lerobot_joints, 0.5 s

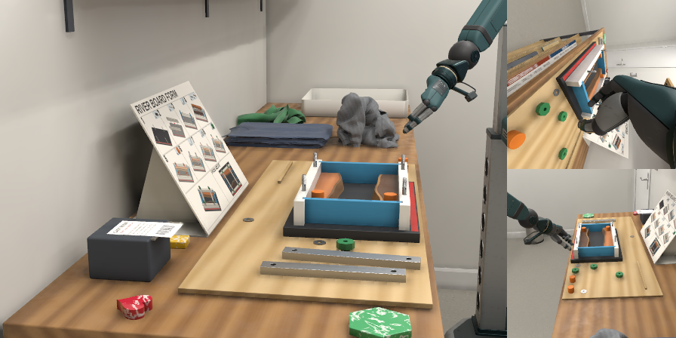R joints 46 9 127 -9 -55, 409 -395 150, -6 -64 -76, 99 -10 0, 19, tips 15 23 124, 15 71 126, 6 43 74. Torso joints 595. Base. Camera 2219 -452 462, -96 -18 -23, -18 98 -1
{"j1.pos": 46.5, "j2.pos": 8.7, "j3.pos": 127.4, "j4.pos": -8.6, "j5.pos": -54.6, "grip.pos": 20, "thumb_x.pos": 14.7, "thumb_y.pos": 22.9, "thumb_z.pos": 124.4, "index_x.pos": 15.2, "index_y.pos": 71.1, "index_z.pos": 125.6, "middle_x.pos": 6.1, "middle_y.pos": 43.3, "middle_z.pos": 73.7, "t1.pos": 594.6, "forward.pos": 0.0, "left.pos": 0.0, "turn_left.pos": 0.0}

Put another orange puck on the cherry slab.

{"j1.pos": 46.2, "j2.pos": 9.0, "j3.pos": 127.1, "j4.pos": -8.6, "j5.pos": -54.5, "grip.pos": 20, "thumb_x.pos": 14.8, "thumb_y.pos": 22.4, "thumb_z.pos": 124.4, "index_x.pos": 15.1, "index_y.pos": 71.1, "index_z.pos": 125.5, "middle_x.pos": 5.7, "middle_y.pos": 43.6, "middle_z.pos": 73.9, "t1.pos": 594.6, "forward.pos": -79.0, "left.pos": -0.2, "turn_left.pos": 0.3}
